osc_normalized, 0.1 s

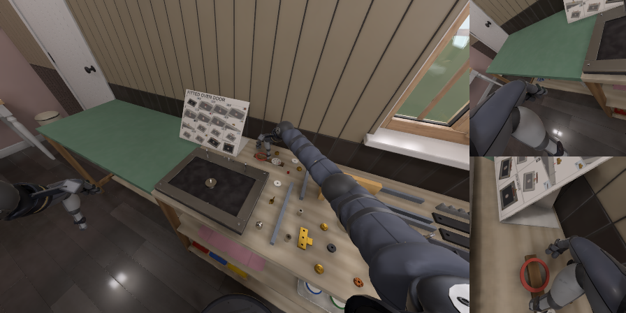R 742 -282 49, -1 0 -100, 97 22 -1, 83, tips 15 -2 124, 23 95 126, 6 96 125, -10 40 66, -21 39 59. L 442 358 186, 0 0 -100, -99 -14 0, 96, tips 15 12 123, 21 -106 124, 4 -106 125, -13 -107 122, -28 -104 102. Base. Head -10 42. Camera 132 -15 600, 73 -13 -67, -18 -98 0

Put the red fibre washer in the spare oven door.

[0.001, 0.004, -0.005, 0.000, 0.000, 0.000, -0.73, 0.000, 0.000, 0.000, 0.000, 0.000, 0.000, 0.000, 0.000, 0.000, 0.000, 0.000, 0.000, 0.000, 0.000, 0.000, 0.000, 0.000, 0.000, 0.000, 0.000, 0.000, -1.00, 0.000, 0.000, 0.000, 0.000, 0.000, 0.000, 0.000, 0.000, 0.000, 0.000, 0.000, 0.000, 0.000, 0.000, 0.000, 0.000, 0.000, 0.000, 0.000, 0.000]
